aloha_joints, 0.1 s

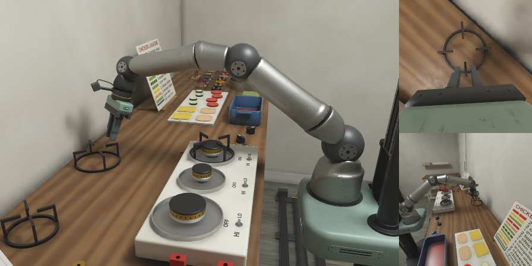R joints -6 48 -18 57 31 66 -60, 754 23 84, 24 24 -94, 70 -71 0, 24. Torso joints 420. Base. Camera 277 986 518, 17 -91 -38, -98 -19 1
[-0.102, 0.830, -0.310, 1.001, 0.540, 1.151, -1.043, 0.22, 0.420, 0.000, 0.000, 0.000]

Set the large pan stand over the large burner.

[-0.103, 0.835, -0.303, 1.026, 0.543, 1.121, -1.053, 0.22, 0.420, 0.000, 0.000, 0.000]
